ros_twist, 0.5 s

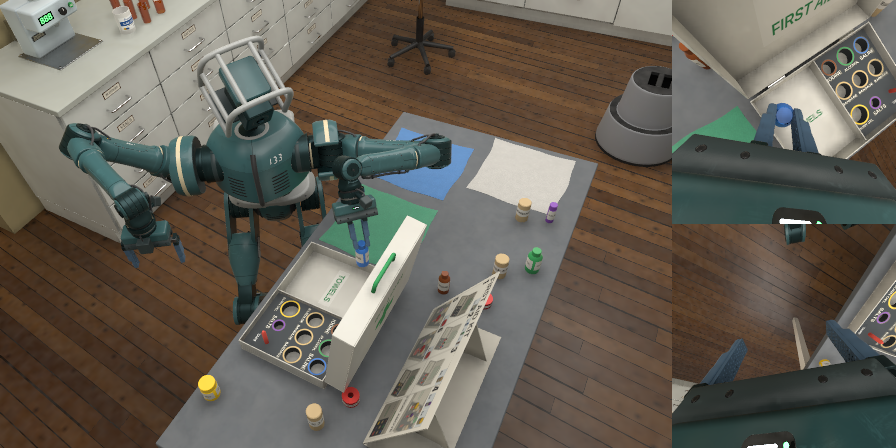R 406 -255 228, 0 0 -100, 0 100 0, 110. L 385 274 178, 49 9 -86, 16 -99 -1, 21. Base. Camera 1366 211 1343, -67 0 -74, 8 99 -8

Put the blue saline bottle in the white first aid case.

right_twist: {linear: {x: 0.000, y: 0.000, z: 0.000}, angular: {x: 0.00, y: 0.00, z: 0.00}}
right_gripper: {position: 0.110}
left_twist: {linear: {x: 0.158, y: -0.156, z: -0.021}, angular: {x: 0.01, y: 0.00, z: -0.19}}
left_gripper: {position: 0.017}
cmd_vel: {linear: {x: 0.000, y: 0.000}, angular: {z: 0.000}}
